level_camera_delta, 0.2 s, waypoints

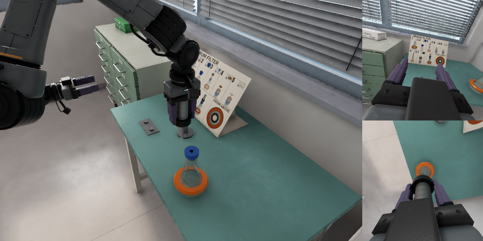R -1 437 574, -1 100 1, 88 0 48, 54. L -369 480 862, 88 0 47, 47 0 -88, 74. Base. Camera 1478, -1 62 78, 100 1 0

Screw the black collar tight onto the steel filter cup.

R517501478500500500490 L500500501500500500500 B500500500
